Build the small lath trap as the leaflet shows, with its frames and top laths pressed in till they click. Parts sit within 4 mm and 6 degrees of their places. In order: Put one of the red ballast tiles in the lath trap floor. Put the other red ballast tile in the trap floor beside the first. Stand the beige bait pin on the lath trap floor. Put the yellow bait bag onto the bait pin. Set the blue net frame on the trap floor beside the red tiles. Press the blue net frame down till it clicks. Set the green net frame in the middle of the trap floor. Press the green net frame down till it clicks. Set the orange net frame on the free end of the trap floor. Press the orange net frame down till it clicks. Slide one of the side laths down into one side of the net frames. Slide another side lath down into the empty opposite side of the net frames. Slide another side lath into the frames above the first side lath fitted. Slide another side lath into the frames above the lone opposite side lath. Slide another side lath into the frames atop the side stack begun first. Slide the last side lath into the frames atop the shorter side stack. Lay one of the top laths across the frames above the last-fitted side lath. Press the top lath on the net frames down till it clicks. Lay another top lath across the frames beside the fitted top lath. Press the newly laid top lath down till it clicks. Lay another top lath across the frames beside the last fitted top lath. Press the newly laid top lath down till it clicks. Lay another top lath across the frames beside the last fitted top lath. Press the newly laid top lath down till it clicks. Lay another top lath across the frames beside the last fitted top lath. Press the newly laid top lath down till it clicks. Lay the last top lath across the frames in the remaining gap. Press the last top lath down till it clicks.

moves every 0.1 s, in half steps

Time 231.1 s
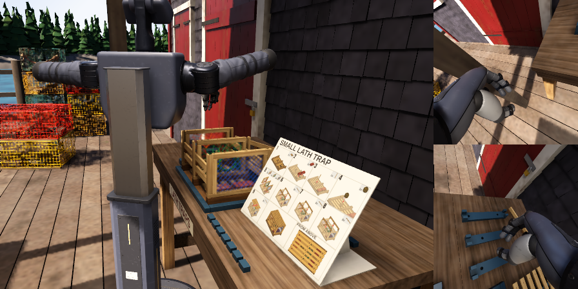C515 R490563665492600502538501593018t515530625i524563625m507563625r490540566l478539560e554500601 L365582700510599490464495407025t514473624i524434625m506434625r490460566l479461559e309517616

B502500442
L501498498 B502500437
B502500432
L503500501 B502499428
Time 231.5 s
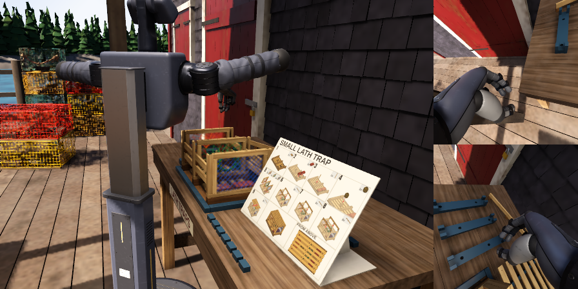C515 R512563652493600504555501584018t515530625i524563625m507563625r490540566l478539560e563500577 L396581710508599489447495415025t514473624i524434625m506434625r490460566l479461559e325517639

R502500499 B503499424
B503499422
L501498497 B503499420
B503499419
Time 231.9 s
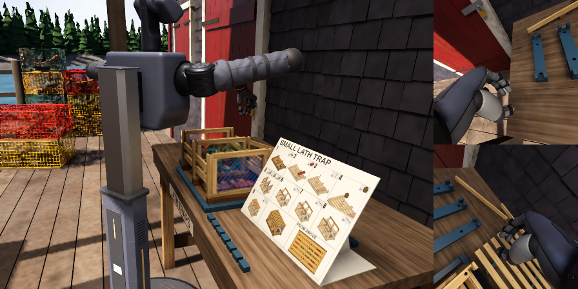C515 R536563631494600505573501568018t515530625i524563625m507563625r490540566l478539560e567501546 L438581715505599487428495431025t514473624i524434625m506434625r490460566l479461559e351517663

B503499419
B502499420
B502499421
B503499423
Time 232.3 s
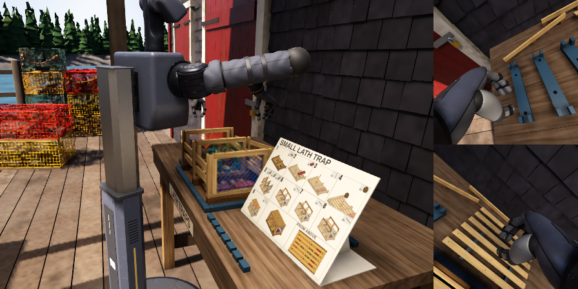C515 R554563604495600507588501548018t515530625i524563625m507563625r490540566l478539560e563501513 L480581710502599486413495450025t514473624i524434625m506434625r490460566l479461559e383517680

B503499427
B502499431
B502499435
B502499440
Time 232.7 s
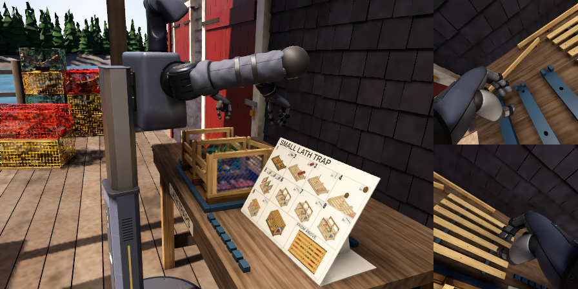C515 R565563577497600507596501528018t515530625i524563625m507563625r490540566l478539560e554501487 L515581696499599486405495470025t514473624i524434625m506434625r490460566l479461559e413517689

B501499447
B501499454
L497500501 B501499460
R499500504 B501499468
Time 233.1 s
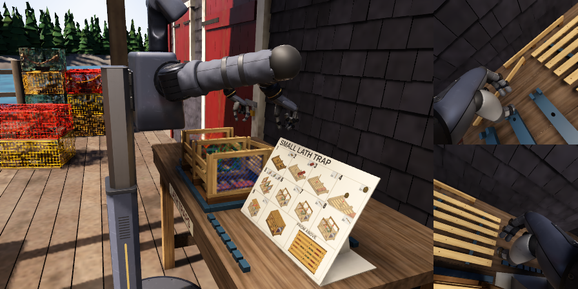C515 R568563557498600508599501514018t515530625i524563625m507563625r490540566l478539560e544501470 L536581683497599487401495485025t514473624i524434625m506434625r490460566l479461559e435517690

B500499476
L497500501 B500499484
R498498501 L495500503 B500499491
hold
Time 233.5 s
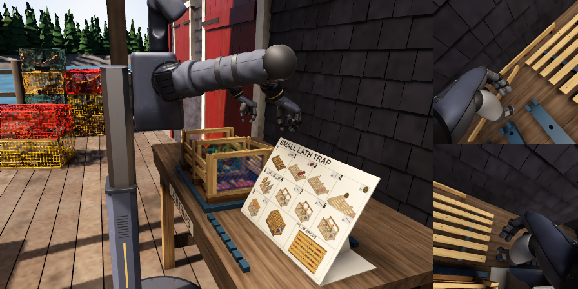C515 R569563551498600508600501508018t515530625i524563625m507563625r490540566l478539560e540501465 L543581678496599487401495490025t514473624i524434625m506434625r490460566l479461559e442517690

L499500502
R499500502
hold
hold
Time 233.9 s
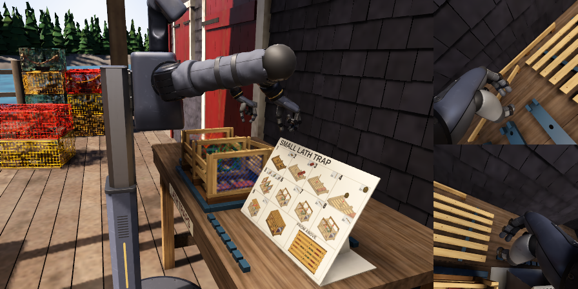C515 R568563551498600508600501508018t515530625i524563625m507563625r490540566l478539560e540500465 L543581678496599487401495490025t514473624i524434625m506434625r490460566l479461559e442517690

R501500496 L501502502500498500500 B500500500
R501496484500498500500 L506512523499492502500
R504492466498496499500 L512526545496482505500
R508486442496492499500 L515538563496474507500
